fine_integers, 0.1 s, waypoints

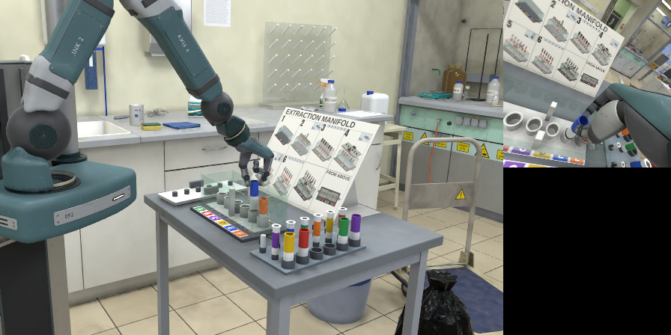R 317 434 126, -13 14 -98, 74 68 0, 7, tips 15 31 124, 16 62 125, 6 44 63. Base. Camera 827 -632 464, -43 87 -25, 89 45 3
31665,43409,12608,-11949,-27136,-1120,741,1513,3064,12421,1556,6197,12514,624,4413,6311,0,0,0

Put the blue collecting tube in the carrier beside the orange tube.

31808,43416,11034,-12020,-27140,-1142,0,1626,4077,12148,1743,5202,12214,616,4416,6302,-9,0,3
